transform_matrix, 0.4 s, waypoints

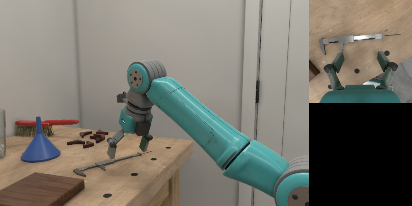R 943 398 40, 41 12 -91, 25 -97 -1, 89. Camera 268 571 272, 93 -35 -14, -35 -94 -1
matrix: 0.878 0.254 0.406 0.943 0.226 -0.967 0.117 0.398 0.422 -0.011 -0.906 0.040; gripper: 0.089

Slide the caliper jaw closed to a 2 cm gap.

matrix: 0.847 0.291 0.444 0.925 0.254 -0.957 0.143 0.464 0.466 -0.008 -0.885 0.040
